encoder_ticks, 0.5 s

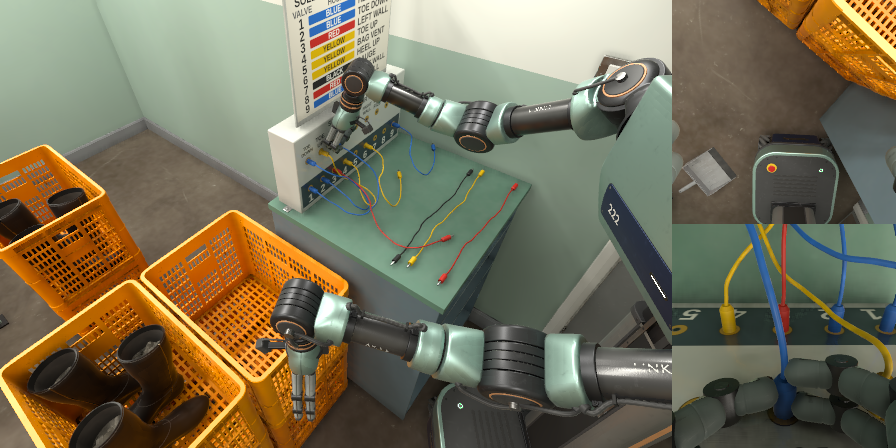R joints 38 38 67 27 -94 -74, 596 -558 170, 23 -14 -96, 53 85 1, 5, tips 0 -12 130, 12 9 131, -12 11 132. L joints 44 -17 55 -12 -99 100, 614 85 87, 0 0 -100, 0 -100 0, 126, tips 0 75 145, 12 -74 147, -12 -74 147. Torso joints 811. Base. Camera 528 387 823, 6 -69 -72, -100 -7 -2
2478,2479,2810,2352,982,1210,5,0,-12,130,12,9,131,-12,11,132,2545,1855,2670,1907,917,3185,126,0,75,145,12,-74,147,-12,-74,147,811,0,0,2048

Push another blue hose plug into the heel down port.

2464,2485,2833,2358,982,1221,0,0,-8,126,12,9,128,-12,8,128,2547,1855,2666,1907,918,3186,126,0,75,145,12,-74,147,-12,-74,147,811,0,0,2048
